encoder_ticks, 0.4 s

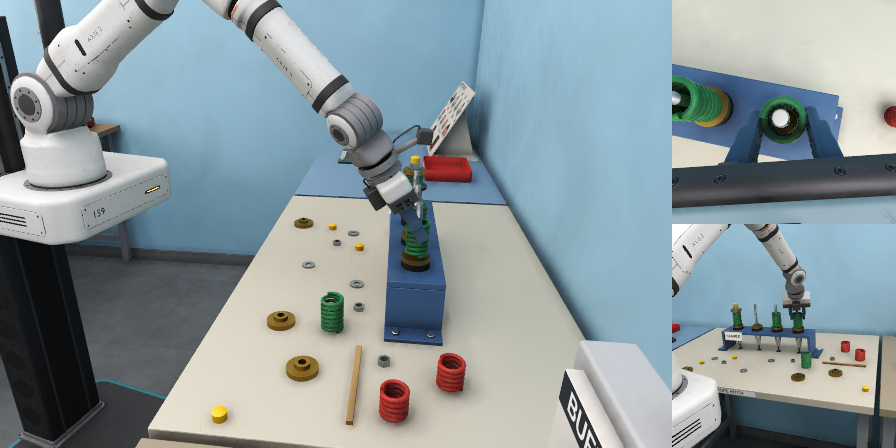R joints -1 50 84 38 23 119, 783 69 171, 45 25 -86, 49 -87 1, 41. Torso joints 591. Base. Camera 928 -724 507, -32 87 -38, 94 35 1
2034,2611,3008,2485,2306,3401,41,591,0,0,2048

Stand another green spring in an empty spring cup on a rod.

2035,2612,3008,2487,2305,3398,54,591,0,0,2048
